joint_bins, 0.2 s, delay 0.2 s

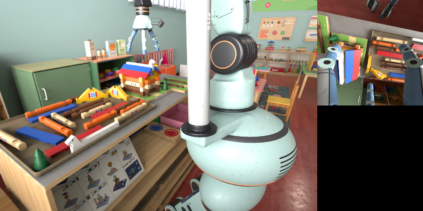R joints -8 4 107 -1 61 -82, 408 55 1103, 0 0 -100, 0 100 0, 142, tips 0 -82 147, 71 41 147, -71 41 147. Torso joints 281. Base. Camera -351 530 1197, 74 -55 -40, -60 -80 1

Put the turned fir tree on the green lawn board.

128 127 129 128 128 127 255 128 128 128 128 128 128 128 128 128 128 132 131 133
